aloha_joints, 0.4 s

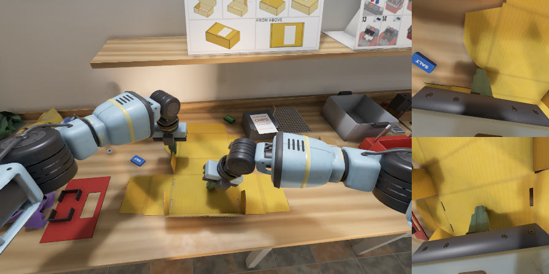R joints 91 26 -96 95 69 -54 74, 483 -15 16, 14 37 -92, 1 -93 -38, 0. L joints 95 13 -87 54 78 -81 41, 611 120 44, 0 0 -100, 0 -100 0, 0. Torso joints 454. Base. Head 0 46. Camera 164 -1 571, 70 0 -71, 0 -100 0
[1.665, 0.233, -1.512, 0.951, 1.361, -1.414, 0.723, 0.00, 1.585, 0.447, -1.672, 1.665, 1.201, -0.948, 1.298, 0.00, 0.454, 0.000, 0.000, 0.000, -0.001, 0.795]

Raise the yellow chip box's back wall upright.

[1.709, 0.351, -1.539, 1.229, 1.346, -1.421, 0.890, 0.00, 1.570, 0.435, -1.683, 1.643, 1.185, -0.939, 1.299, 0.00, 0.453, 0.000, 0.000, 0.000, -0.002, 0.795]
